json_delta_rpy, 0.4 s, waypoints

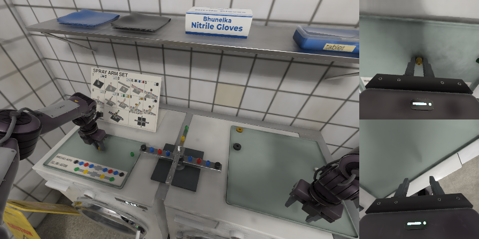R 369 -368 78, 0 0 -100, -63 -77 0, 55. L 586 457 21, 0 0 -100, -18 -98 0, 20. Base. Camera 138 9 677, 72 8 -69, 11 -99 0

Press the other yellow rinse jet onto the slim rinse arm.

{"right": {"position": {"x": 0.1, "y": -0.2, "z": -0.1}, "rotation": {"roll": 0.0, "pitch": -0.1, "yaw": 0.0}}, "left": {"position": {"x": -0.7, "y": -2.1, "z": 6.8}, "grip": 0.00}}
